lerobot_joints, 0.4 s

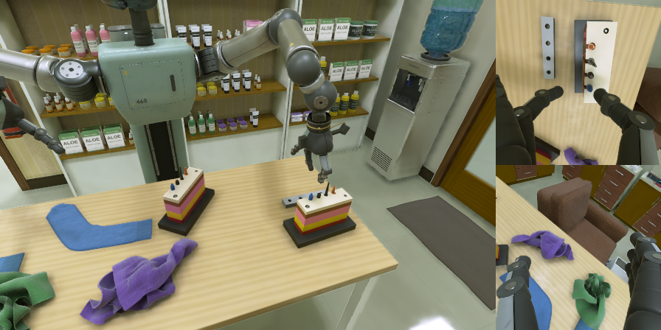R joints 54 117 -30 141 -36 5 -172, 479 -337 1163, 82 29 -50, 50 -79 36, 126, tips 0 -75 145, 23 74 147, 0 74 147, -23 74 147. L joints 125 28 -134 72 -79 30 -63, 633 341 1005, 2 12 -99, 99 -13 0, 40, tips 0 30 145, 23 -100 131, 0 -28 147, -23 -102 129. Torso joints 660. Base. Camera 1118 -110 1481, -73 35 -58, 43 91 1
{"right_j1.pos": 54.1, "right_j2.pos": 117.2, "right_j3.pos": -30.2, "right_j4.pos": 141.4, "right_j5.pos": -35.7, "right_j6.pos": 5.4, "right_j7.pos": -172.3, "right_grip.pos": 100, "right_thumb_x.pos": 0.0, "right_thumb_y.pos": -75.3, "right_thumb_z.pos": 145.1, "right_index_x.pos": 23.0, "right_index_y.pos": 73.6, "right_index_z.pos": 146.7, "right_middle_x.pos": 0.0, "right_middle_y.pos": 73.6, "right_middle_z.pos": 146.7, "right_ring_x.pos": -23.0, "right_ring_y.pos": 73.6, "right_ring_z.pos": 146.7, "left_j1.pos": 124.8, "left_j2.pos": 28.3, "left_j3.pos": -133.9, "left_j4.pos": 71.9, "left_j5.pos": -79.2, "left_j6.pos": 30.0, "left_j7.pos": -62.9, "left_grip.pos": 32, "left_thumb_x.pos": 0.0, "left_thumb_y.pos": 29.9, "left_thumb_z.pos": 144.8, "left_index_x.pos": 23.0, "left_index_y.pos": -100.2, "left_index_z.pos": 131.3, "left_middle_x.pos": 0.0, "left_middle_y.pos": -27.9, "left_middle_z.pos": 146.6, "left_ring_x.pos": -23.0, "left_ring_y.pos": -102.3, "left_ring_z.pos": 129.1, "t1.pos": 659.9, "forward.pos": 0.0, "left.pos": 0.0, "turn_left.pos": 0.0}

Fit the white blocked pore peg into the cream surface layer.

{"right_j1.pos": 53.8, "right_j2.pos": 116.9, "right_j3.pos": -30.0, "right_j4.pos": 141.3, "right_j5.pos": -35.8, "right_j6.pos": 5.3, "right_j7.pos": -172.4, "right_grip.pos": 100, "right_thumb_x.pos": 0.0, "right_thumb_y.pos": -75.3, "right_thumb_z.pos": 145.1, "right_index_x.pos": 23.0, "right_index_y.pos": 73.6, "right_index_z.pos": 146.8, "right_middle_x.pos": 0.0, "right_middle_y.pos": 73.6, "right_middle_z.pos": 146.8, "right_ring_x.pos": -23.0, "right_ring_y.pos": 73.6, "right_ring_z.pos": 146.8, "left_j1.pos": 138.2, "left_j2.pos": 31.1, "left_j3.pos": -138.8, "left_j4.pos": 87.7, "left_j5.pos": -78.1, "left_j6.pos": 34.7, "left_j7.pos": -55.4, "left_grip.pos": 32, "left_thumb_x.pos": 0.0, "left_thumb_y.pos": 29.0, "left_thumb_z.pos": 144.8, "left_index_x.pos": 23.0, "left_index_y.pos": -103.5, "left_index_z.pos": 128.0, "left_middle_x.pos": 0.0, "left_middle_y.pos": -28.0, "left_middle_z.pos": 146.6, "left_ring_x.pos": -23.0, "left_ring_y.pos": -101.9, "left_ring_z.pos": 129.7, "t1.pos": 659.5, "forward.pos": 0.0, "left.pos": 0.0, "turn_left.pos": 0.0}
